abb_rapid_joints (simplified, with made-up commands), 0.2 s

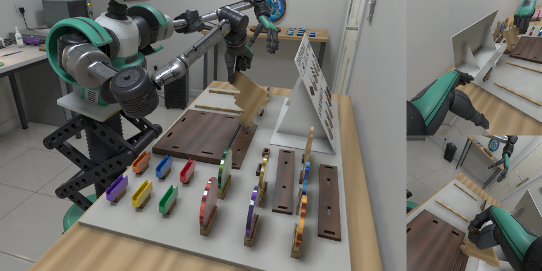R joints 91 32 -58 97 100 -84 -25, 490 -11 177, -3 -1 -100, 1 100 -1, 1, tips 15 37 123, 24 53 125, 7 54 125, -10 43 56, -22 42 51. L joints 86 78 -53 74 120 -90 -27, 503 432 188, -23 -32 -92, -82 57 0, 96, tips 15 12 123, 21 -106 124, 4 -106 125, -13 -107 122, -28 -104 102. Torso joints 161. Base. Camera 717 -1011 501, -27 84 -46, 95 31 1
T_ROB_R: MoveAbsJ [91.5,32.2,-58.0,96.8,100.2,-84.2,-25.5], v10, fine, tool0;
T_ROB_R: g_MoveTo 1.2;
T_ROB_R: Set_thumb [15.0,37.0,123.5];
T_ROB_R: Set_index [24.0,52.7,124.7];
T_ROB_R: Set_middle [6.6,53.8,124.6];
T_ROB_R: Set_ring [-9.9,43.3,55.8];
T_ROB_R: Set_little [-22.0,41.7,50.6];
T_ROB_L: MoveAbsJ [86.4,78.0,-53.0,74.4,119.8,-90.1,-26.9], v10, fine, tool0;
T_ROB_L: g_MoveTo 96.0;
T_ROB_L: Set_thumb [15.1,12.0,123.1];
T_ROB_L: Set_index [21.1,-105.7,124.2];
T_ROB_L: Set_middle [4.0,-106.2,125.3];
T_ROB_L: Set_ring [-12.5,-106.9,121.6];
T_ROB_L: Set_little [-28.1,-104.4,102.2];
Set_torso [161.5];
Set_base [0.0,0.0,0.0];

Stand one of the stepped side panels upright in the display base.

T_ROB_R: MoveAbsJ [90.6,30.7,-58.7,99.0,98.9,-82.5,-22.9], v150, fine, tool0;
T_ROB_R: g_MoveTo 0.0;
T_ROB_R: Set_thumb [14.7,48.1,119.4];
T_ROB_R: Set_index [22.6,47.6,122.7];
T_ROB_R: Set_middle [6.0,48.2,121.9];
T_ROB_R: Set_ring [-10.1,43.1,55.5];
T_ROB_R: Set_little [-21.4,41.4,50.8];
T_ROB_L: MoveAbsJ [86.4,78.1,-53.0,74.4,119.9,-90.0,-26.8], v10, fine, tool0;
